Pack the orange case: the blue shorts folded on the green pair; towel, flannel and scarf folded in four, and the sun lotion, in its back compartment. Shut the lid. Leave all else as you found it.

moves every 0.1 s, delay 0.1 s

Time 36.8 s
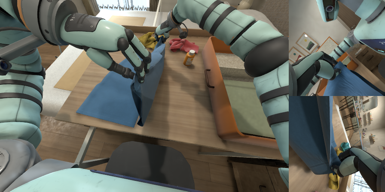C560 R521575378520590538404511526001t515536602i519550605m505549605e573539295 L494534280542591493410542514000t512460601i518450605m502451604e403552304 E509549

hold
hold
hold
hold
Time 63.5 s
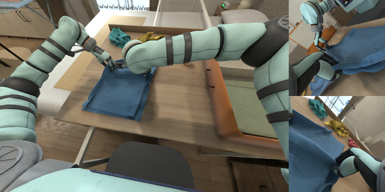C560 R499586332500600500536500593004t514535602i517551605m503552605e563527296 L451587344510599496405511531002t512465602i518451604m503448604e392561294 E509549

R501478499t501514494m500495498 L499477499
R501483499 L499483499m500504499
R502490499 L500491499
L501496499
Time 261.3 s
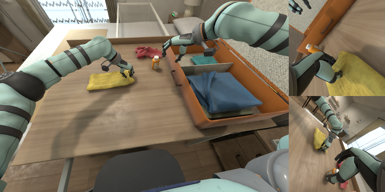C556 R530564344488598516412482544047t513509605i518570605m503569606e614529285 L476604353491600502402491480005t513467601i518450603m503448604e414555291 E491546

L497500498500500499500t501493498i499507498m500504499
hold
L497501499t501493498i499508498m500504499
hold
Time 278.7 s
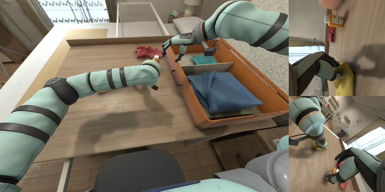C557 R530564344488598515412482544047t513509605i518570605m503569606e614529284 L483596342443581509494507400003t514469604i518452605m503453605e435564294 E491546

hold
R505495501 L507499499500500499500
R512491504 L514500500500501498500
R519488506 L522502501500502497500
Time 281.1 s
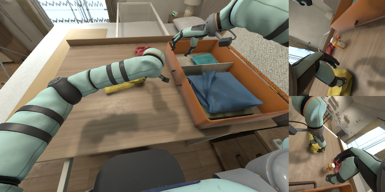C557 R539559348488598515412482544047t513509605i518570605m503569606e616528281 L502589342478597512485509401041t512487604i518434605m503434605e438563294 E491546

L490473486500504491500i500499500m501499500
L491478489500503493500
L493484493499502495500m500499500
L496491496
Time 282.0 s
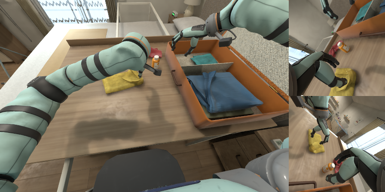C557 R539559348488598515412482544047t513509605i518570605m503569606e616528281 L498579337493599512480510402043t512489604i518433605m503432605e427562294 E491546

R497498499500498500500 L482499498500506499500t500497500i500503500m500502500
R495499499500497500500 L473499498500509498500t500497500i500502500m500501500
R493500499500497500500 L466500499500512497500t500492500i500504500m500502500
R490500498500497500500 L463501499500513497500t500497500m500504500
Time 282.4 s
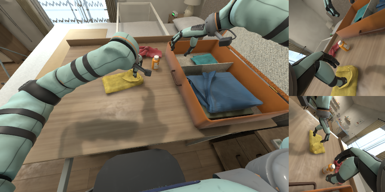C557 R538559348487598515411482542047t513509605i518570605m503569606e616529282 L491579336496599512472511404040t513487604i518435605m503434605e418564291 E491546

R488500498499496500500 L463501499500514497500t500497500m500502500
R486501498499496500500 L465502500500515497500i500502500m500501500
R484503499500495500500 L466503500500516497500t500497500i500504500m500504500
R482504499500495500500 L469504501499516498500
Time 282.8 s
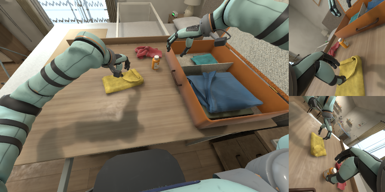C557 R533560348486598513408483536047t513509605i518570605m503569606e613531287 L474580337504599512450513414032t513482604i518438605m503436605e399571279 E491546

R481505498500494500500m500499500e488503514 L471505502499516499500t500497500i500504500m500504500
R478507498499493500500t500505500i500497500m500498500 L474507502499516500500t500499500i500501500m500499500
R474510498499492501500t500502500i500498500 L475510502499516501500t500496499i500503499m500501500
R471513498500492501500t500504500i500498500 L478513502499515501500t500499500i500502500m500502500
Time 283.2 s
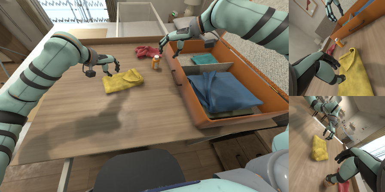C557 R525562347486598511406483528046t513510605i518569605m503569606e609532291 L463582338508599510433513427026t513480604i518442605m503440605e394573273 E491546

R469516498500492500500t501508499i500494500m500496499 L481515501499515502500i500500501m501500500
R470517498500492500500t500502500i500498500m500499500 L485517501499515502500t500496500i500502500m500501500
R471517498500492500500t500506499i500495499m500496499 L489518501499514502500t500498500i500502500m500504500
R472518498500492500500t499497500i500501500m501500500 L495522500499510502500t500498500i500503500m500501500
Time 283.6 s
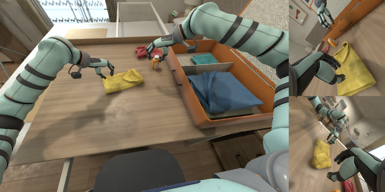C557 R512570347484598508403483516036t513516604i518564605m503566605e601537299 L455589339508599506418510444023t513478604i518444605m504441605e392576270 E491546

R473519498500492500500t500497500m501500500 L499525499499505503500i500501500m500501500
R479515499500493501500m500501500 L501522499499502503500
R487509499500495501500 L501516499499501502500t500495499i500503499m500502500
R494504499t500499500 L501507498t500501500i499500500m500499500
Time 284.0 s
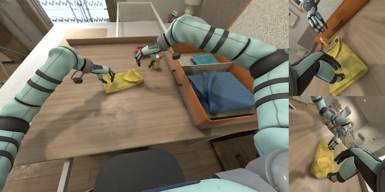C557 R501578347483598506402483505038t513514604i518565605m504565605e592543305 L453600339505600503412506452019t513476604i518446605m504443605e394580269 E491546

Lt500497500i500502500m500501500
L500499499t501493498i500505499m500502499
Lt501491497i500506498m500503499
Lt501494499
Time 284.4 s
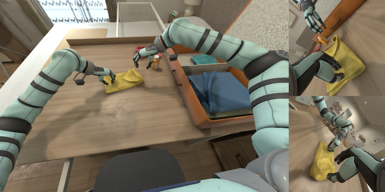C557 R499579347482598505402482503039t513514604i518565605m504565605e590545306 L453602339505600503412505453014t513473604i518448605m504444605e394581269 E491546

Lt500499500i500501500m500501500
R501499499 L501499499t500502501i500499501
L501500500
R501499499 Lt500503501i500498501
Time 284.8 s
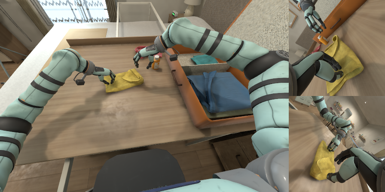C557 R499580347482598505402482503039t513514604i518565605m504565605e591545306 L454602339505600503412505453008t513469603i517452604m504445604e394581269 E491546

Lm500500501
L500499499t499503501
hold
R497498499500498499500
R492499497501495497500
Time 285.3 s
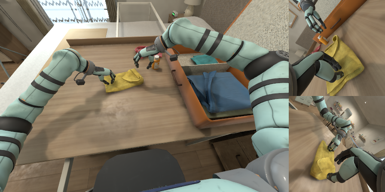C557 R499580347483598505402483502039t513514604i518565605m504565605e590545306 L454602339505600503412505453009t513470603i517451605m504446605e394581269 E491546

R487501496501492495500t500501500i500499500m500499500
R483503495501490494500e475496510
R482505495502488493500t500502500
R483508495502488492500t500507499i500496499m500498500 L500500499500500499500
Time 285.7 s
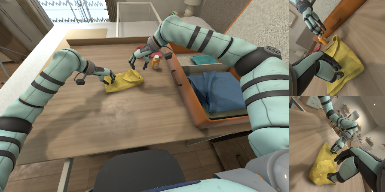C557 R493582346491599505401492487037t513514604i518564605m504565605e581543310 L454602339505600503412505453009t513470604i517451605m504446605e394581269 E491546

R484511496502488492500t500502500i500499500m500500501
R486512496502487493500t500499500m500499500 L500500499
R488513496502487493500m500499500 L500500499501500500500
R489515496502488493500t500499500 Lt500503501
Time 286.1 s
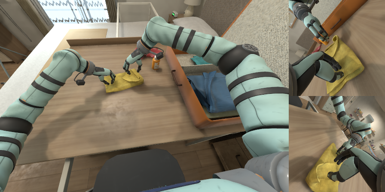C557 R487588344501600507405503468035t513516604i518563605m504563605e569545313 L454603339506600503412507453009t513470604i517451605m504446605e394581269 E491546

R490519497502488493500i500499500 L500500499500500499500
R492524497502489494500 L500501499
R494524497502491496500 L500501499501499499500
R497518498502493498500
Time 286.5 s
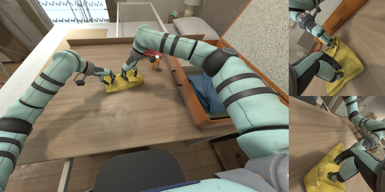C557 R483598343509599510413512453034t513516604i518563605m504563605e560549314 L454603339507600504413508452009t513470604i517451605m504446605e394582268 E491546

R499511499501496499500
R500504499
hold
hold
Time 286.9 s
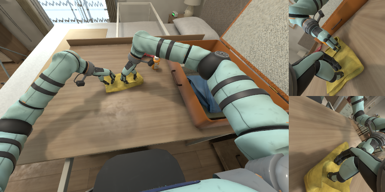C557 R482601343509599511415513450034t513516604i518562605m504562605e558551314 L454603339507600504413508452009t513470604i517451605m504446605e394582268 E491546

hold
R502499500499500500500t500502500i500498500
R502499500498500501500t500508499i500494499m500498500
R502499500t501514497i500491498m500495499
R503500501498500501500t501515497i500490498m500494499
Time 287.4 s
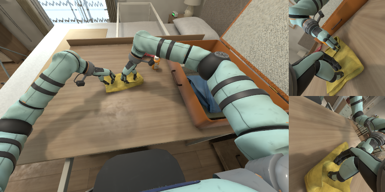C557 R483601344508599509415512449027t513520604i518559605m504561605e558551314 L454603339507600504413508452009t513470604i517451605m504446605e394582268 E491546

R503500501498500501500t501512497i500492498m500494499
R502499500498501501500i500494499m500495499
R502499500498501501500t500505499i500495499m500496500
R503499500498500501500m500497500
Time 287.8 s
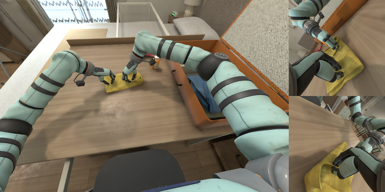C557 R484601344507600506414509450005t514534601i518550603m504554603e558552314 L454603339507600504413508452009t513470604i517451605m504446605e394582268 E491546

R503499500498500501500t500504500i500496500m500496500
R502499501498500501500t500504499i500496499
R502499501499500501500t500504499i499495499m500497500
R502499500499500501500t501504499i499495499m500497500
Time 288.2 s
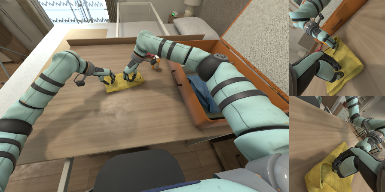C557 R484601345505600503414506449000t514537600i518546603m504551604e558553313 L454603339507600504413508452009t513470604i517451605m504446605e394582268 E491546

R502499500t501504499m500497499
R502500500i500495499m500497500
R502500500t501505498
R502499500i500494498m500497500
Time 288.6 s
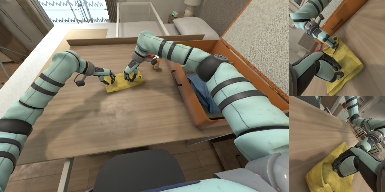C557 R485602345504600502414505449000t513538601i517545603m504547604e559554313 L454603339507600504413508452009t513470604i517451605m504446605e394582268 E491546

Rt501505499
hold
R501499499t501506498i500493497m500498499
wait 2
R502499502500502500500 L496500498500501500500
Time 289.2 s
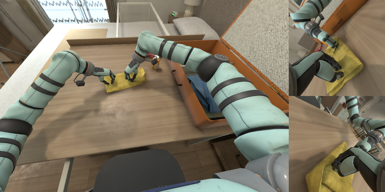C557 R485602345504600502414505449000t513539601i518545604m504545603e559554313 L454603339507600504413508452009t513470604i517451605m504446605e394582268 E491546

R504498504500504500500 L492500498500502500500
R505498506500506500500 L488501497499503501500e499502498
R505499507500507500500i499494498 L484501496499504501500
R506499507500508500500 L482501496500505501500
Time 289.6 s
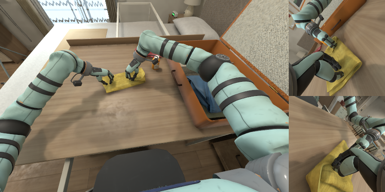C557 R487601347505600502411505454000t512540601i518544604m504545603e560553313 L451603338507600504411508454010t514470604i517450605m504445605e393582267 E491546

R507499507500507501500 L482501496500504502500
R507499507500507501500 L483500495499504502500
R507499507500507501500t502504499m500499500 L482500495499505502500
R508499506500506502500t502501501i499497499m500500501e505498500 L482501496499504501500
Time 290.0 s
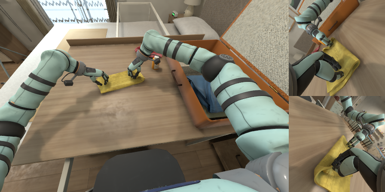C557 R490601351504600501406504466000t512540601i518544604m504545603e564553313 L442602337505600503408506461010t514470604i517449605m504445605e389580265 E491546

R509499506499505502500t501493502i500503500m500504501e505499499 L483501496499504501500
R510499506499505502500t501487503i500507501m500506501 L484500496499504502500
R509498505500505502500t501490503i500505501m500504501 L486500496500504502500
R508495503500504502500t500489502i500508501m500507501 L491500498
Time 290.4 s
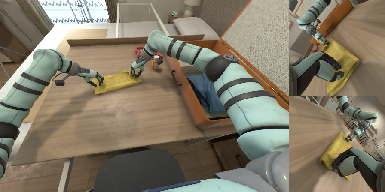C556 R493602354501600500404501474005t513532603i518549605m503550605e568553313 L436603336504600502406504467010t514470604i517449605m504445605e387579264 E491546

R505492500501503502500t500495501i500504501m500503501
R503488499501502502500t500493500i500506500m500507500
R503484499501502502500t500498500i500501500m500502500
R502482499501502502500t500494500i500505500m500506500
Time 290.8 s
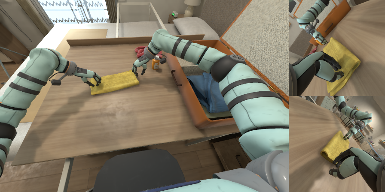C557 R495598355498600501403498478019t513523605i518556606m503556605e572552312 L434603335504600502405504468010t514470604i517450605m504445605e387579263 E491546

R501482499t500498500i500502500m500501500
R501486499501501501500t500495500i500504500m500504500
R500490499
hold
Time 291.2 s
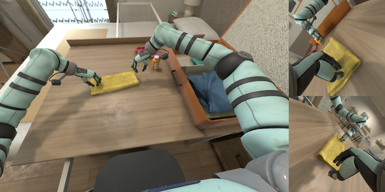C557 R496592355496600502402496480026t513520605i518559606m503559605e573550312 L434603335504600502405504468010t514470604i517450605m504445605e387579263 E491546

hold
hold
R495494497t500498500i500502500m500502500 L499494498m500501500
R489490495500499499500 L498488498499499500500i500499501
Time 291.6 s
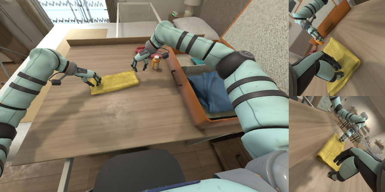C557 R495591355496600503402496480030t512518605i518561606m503561605e573549312 L434603335504600502405504468010t514471604i517450605m504445605e387578263 E491546

R482488493t500496500i500505500m500505500 L496480499500498500500t499505501i500496501m500499500
R477488492500498499500t500498500i500502500m500502500 L495475498500497500500t499504500i500496500m500499500
R474492490t500495500i500505500m500505500 L494474497500497500500t499506500i500494500m500497500
R472496490501498500500t500498500i500502500m500501500 L492474498500496500500t500502500i500498500m500499500
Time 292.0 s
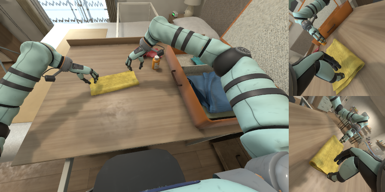C557 R488587353497600502402498478037t512515605i518564606m503565605e568546313 L433595335503600501406504466016t513475605i517447606m504445605e385574263 E491546

R471500490501497500500t500495500i500505500m500505500e473498502 L488476498500494500500t500505500i500495500m500496500
R470503489500497499500t500498500i500501500m500501500 L484478497500493500500t500502500i500498500m500498500
R470505488500498499500t501495500i500504500m500504500 L481479497500492500500t500506500i500494500m500495500
R470507488501498500500t501498500i499502500m500502500 L479480497500492500500t500502500i500498500m500499500
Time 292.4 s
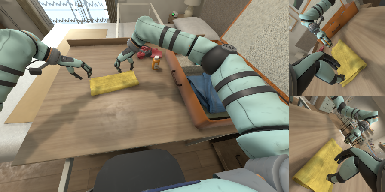C556 R475588349498600502403499474045t512511605i518568606m503568605e557546314 L427586334503600502409504458025t513479605i518442606m504441605e381568262 E491546

R473511490501497500500t500495500i499505500m500505500 L477480497500492500500t500506500i500494500m500494500
R477515491500497500500t500498500i500502500m500502500 L476481497500491500500t500502500i500499500m500498500
R484521493t500497500i500503500m500503500 L478484498500492500500t500506500i500495500m500494500
R491525495 L482487500500494501500t500502500i500499500m500499500e497495498
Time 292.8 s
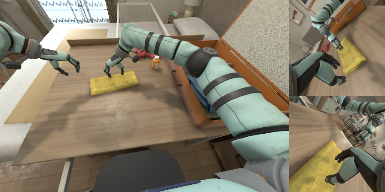C556 R462594344499600502405500470053t513507605i518572606m503572605e544550313 L416577334503600502417504445035t512484605i518437606m504437605e376561257 E491546

R496521497 L488491501500496501500t500504500i500496500m500496500
R500515499 L494495500500497500500
R501507499 L498496499
L500498499
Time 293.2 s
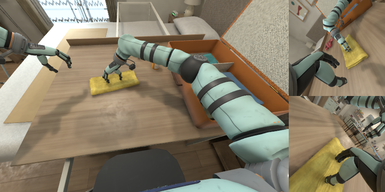C557 R460602343499600502405500470056t513505605i518574606m503574605e543554312 L411574334503600502420504441042t512488605i518434606m504433605e375559255 E491546

Ri500500499
hold
hold
hold
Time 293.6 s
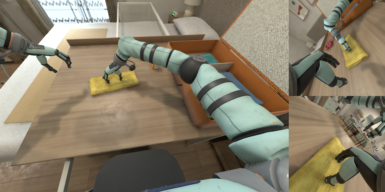C557 R460602344499600503405499470056t512505605i518573605m503573605e543554312 L410574334503600502420504440043t512489605i518433606m504432605e375560256 E491546

hold
L502498499
hold
Ri501501501m501502500
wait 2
Rt500503500i500498500m500499500
Rt500509500i499494500m500497500
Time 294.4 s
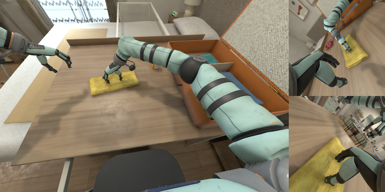C557 R460602344499600503404499470056t513505605i518573606m504574605e543554312 L411573334503600502420504440043t512489605i518433606m504432605e375559256 E491546

Rt501516499i499490499m500495500
Rt501517498i500489499m500494499
R502501499t501515498i500489499m500492500
Rt500508499m500493500
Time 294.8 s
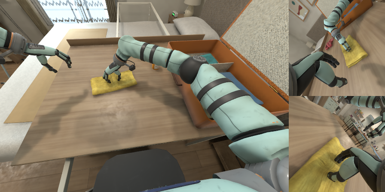C557 R460603344499600503405499470035t513519604i518565605m504568604e543554312 L411574334503600502420504440043t512489605i518433606m504432605e375559256 E491546

Rt500503500
Rt500496501i500501500m499500500
Rt500490501i500505501m500503501
Rt500489501i500506501m500504501
Rt500489501i500507501m500504501
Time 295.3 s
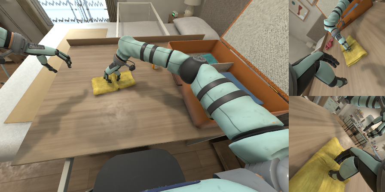C557 R460603344499600503405499470032t513519604i517562605m504564605e543554312 L411573334503600502420504440043t512489605i518433606m504432605e375559256 E491546

Rt500491501i500506500m500504501
Rt500492501i501505500
Rt500494500i501504500
Rt500504500i500498500m500499500
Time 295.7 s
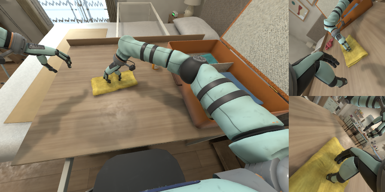C557 R460602344499600503405499470043t513511605i518567605m504567605e543554312 L411573334503600502420504440043t512489605i518433606m504432605e375559256 E491546

Rt501513498i500493499m500497499
Rt501519497i499489499m500495499
Rt501518497i500490499m500495499
Rt501513497i500491498m500494499
